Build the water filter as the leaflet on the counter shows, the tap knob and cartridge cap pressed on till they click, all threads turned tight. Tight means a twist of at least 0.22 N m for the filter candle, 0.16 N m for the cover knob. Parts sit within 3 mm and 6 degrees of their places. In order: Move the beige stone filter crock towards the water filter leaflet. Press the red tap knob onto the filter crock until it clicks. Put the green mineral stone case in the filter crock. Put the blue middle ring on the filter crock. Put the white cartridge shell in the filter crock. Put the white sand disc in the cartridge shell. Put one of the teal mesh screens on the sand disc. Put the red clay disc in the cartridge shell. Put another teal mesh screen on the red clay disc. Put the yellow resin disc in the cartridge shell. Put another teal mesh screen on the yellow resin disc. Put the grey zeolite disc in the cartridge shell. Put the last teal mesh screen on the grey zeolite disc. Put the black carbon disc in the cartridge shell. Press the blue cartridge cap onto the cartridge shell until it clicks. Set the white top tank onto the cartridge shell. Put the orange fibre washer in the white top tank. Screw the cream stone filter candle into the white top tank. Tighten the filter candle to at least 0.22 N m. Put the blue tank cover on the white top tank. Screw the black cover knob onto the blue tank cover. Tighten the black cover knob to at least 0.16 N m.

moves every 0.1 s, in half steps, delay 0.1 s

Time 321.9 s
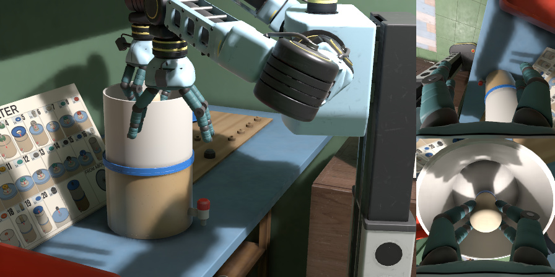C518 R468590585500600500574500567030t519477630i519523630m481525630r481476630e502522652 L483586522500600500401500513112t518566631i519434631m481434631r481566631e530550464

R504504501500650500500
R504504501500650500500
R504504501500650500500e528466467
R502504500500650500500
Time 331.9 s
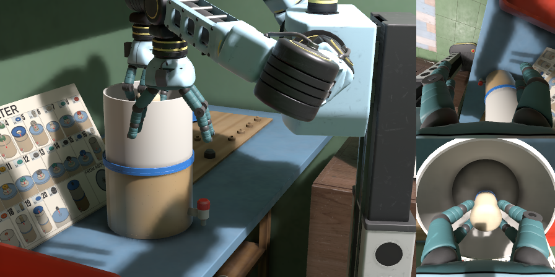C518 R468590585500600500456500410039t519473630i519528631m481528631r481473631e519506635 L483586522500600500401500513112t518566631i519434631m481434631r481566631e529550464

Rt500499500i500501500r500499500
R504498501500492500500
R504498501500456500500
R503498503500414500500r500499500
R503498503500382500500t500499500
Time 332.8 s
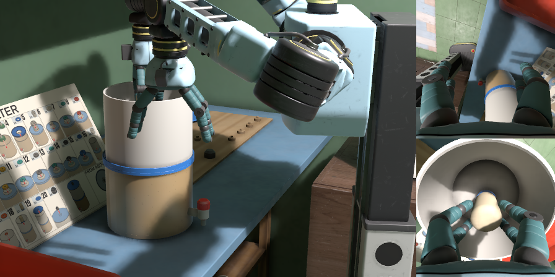C518 R468590585500600500529500404041t519472630i519529631m481529631r481471631e513510642 L483586522500600500401500513112t518566631i519434631m481434631r481566631e529550464

R502498500500360500500
R504500501500360500500e472530525
R503500503500360500500
R503500503500358500500
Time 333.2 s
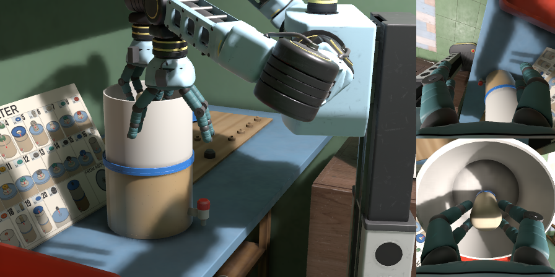C518 R468590584500600500588500452042t518471630i519529631m481529631r481471631e508515647 L483586522500600501401500513112t518566631i519434631m481434631r481566631e530550464

R503498503500358500500
R502498502500358500500
R502498502500360500500
R502500502500360500500e480530514
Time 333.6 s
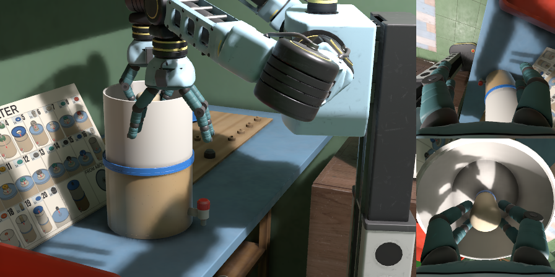C518 R468590585500600500596500529042t518471630i519529631m481529631r481471631e504520651 L483586522500600501401500513112t518566631i519434631m481434631r481566631e530550464

R503500503500360500500
R503500503500360500500
R504498501500358500500
R502498500500358500500
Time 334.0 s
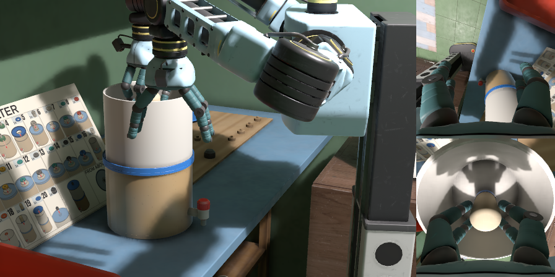C518 R468590585500600500548500588042t518471630i519529631m481529631r481471631e501525653 L483586522500600500401500513112t518566631i519434631m481434631r481566631e530550464

R502500502500358498500e486530507
R503500503500360498500
R503500503498360500500
R503498503498360500500
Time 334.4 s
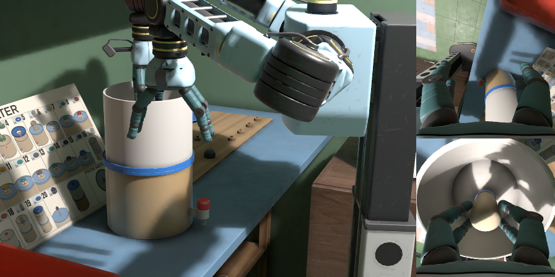C518 R468590585500600501472499596042t518471630i519529631m481529631r481471631e498529655 L483586522500600500401500513112t518566631i519434631m481434631r481566631e530550464

R503500503498358500500
R502500502500358500500e489522502
R502500502500366500500
R502498500500402500500
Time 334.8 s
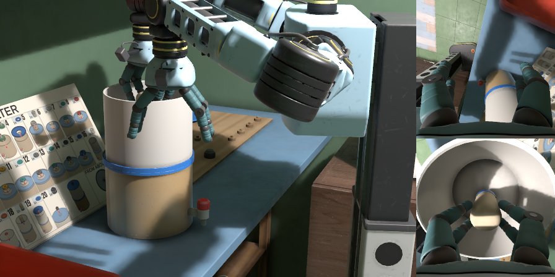C518 R468590585500600500412500548042t518471630i519529631m481529631r481471631e496534656 L483586522500600500401500513112t518566631i519434631m481434631r481566631e530550464

hold
hold
Rt500504500i500496500m500495500r500504500
hold
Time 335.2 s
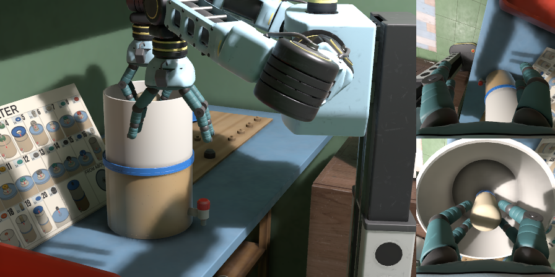C518 R468590584500600500400500508042t518471630i519529631m481529631r481471631e496536656 L483586522500600500401500513112t518566631i519434631m481434631r481566631e530550464

R503500503i500496500
Rt500499500i500499500m500501500r500504500
Rt500506499i500489498m500488497r500511498
Rt500514496i500477492m500476492r500522493
Rt500521493i500467486m500466486r500531487
R503502503
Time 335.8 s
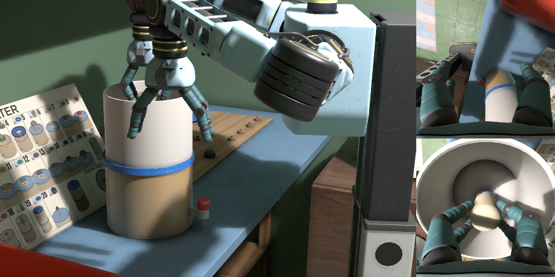C518 R468590585500600500400500507034t518475630i519525631m481525631r481475631e496536656 L483586522500600500401500513112t518566631i519434631m481434631r481566631e530550464

R503502503500506500500i500470487m500469487
R503502503500544500500m500470487
R503502503500586500500
R503502503500620500500
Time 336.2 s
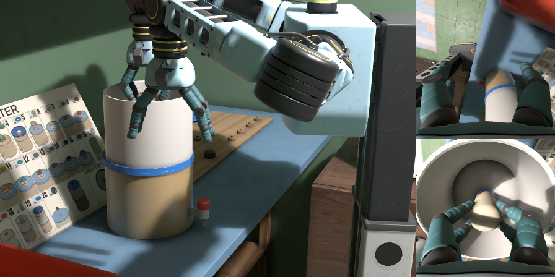C518 R468590585500600500402500518032t519476630i519524630m481524631r481476630e496535656 L483586522500600500401500513112t518566631i519434631m481434631r481566631e530550464

R503502503500636500500e510476492
R503502503500642500500
R503502503500644500500
R503502503500646500500
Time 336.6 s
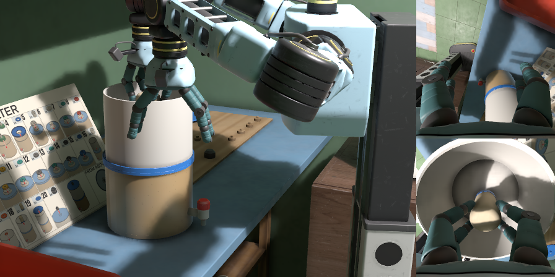C518 R468590585500600500439500579032t519476630i519524630m481524631r481476630e497532655 L483586522500600500401500513112t518566631i519434631m481434631r481566631e530550464

R503502503500646502500
R503504503500644502500e515470489
R503502503500644502500
R503502503500644500500
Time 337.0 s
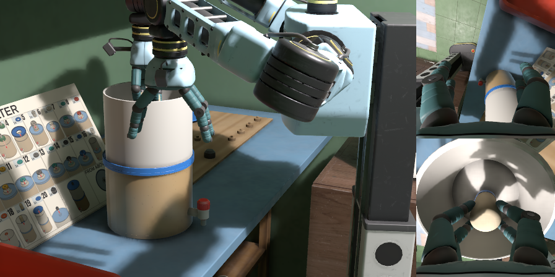C518 R468590585500600500514500599032t519476630i519524630m481524631r481476630e499528655 L483586522500600500401500513112t518566631i519434631m481434631r481566631e529550464

R503502503500644500500
R503504503500644500500e518468482
R503502503500644500500
R503502503502646500500
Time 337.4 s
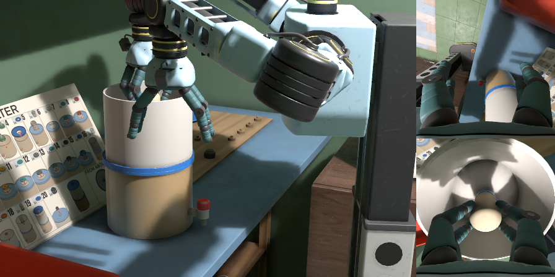C518 R468590585500600500580500560032t519476630i519524630m481524631r481476630e502523653 L483586522500600500401500513112t518566631i519434631m481434631r481566631e529550464

R503502503502646500500
R503502503502646500500
R503502503500644500500
R502502502500644500500e527466469
